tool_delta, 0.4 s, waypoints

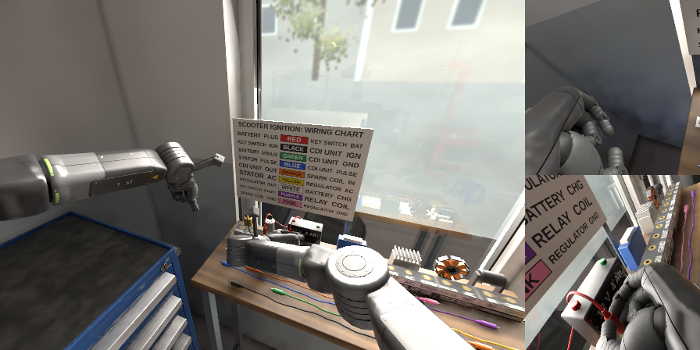R 98 485 556, 28 43 86, 95 -3 -30, 1, tips 20 34 106, 19 55 108, 6 45 63, -10 43 56, -22 41 51. L -208 369 541, 8 100 3, 39 0 -92, 6, tips 18 -32 106, 18 -63 108, 6 -43 74, -10 -40 66, -22 -39 59. Base. Camera 547, 0 43 90, 100 0 0

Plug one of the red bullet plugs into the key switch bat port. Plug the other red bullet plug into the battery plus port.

R493499497500500500499t500518490i504481488m500500500r500500500l500500501 L500500500500500500499t500499500i500500500m500500500r500500500l500500500 B500500500
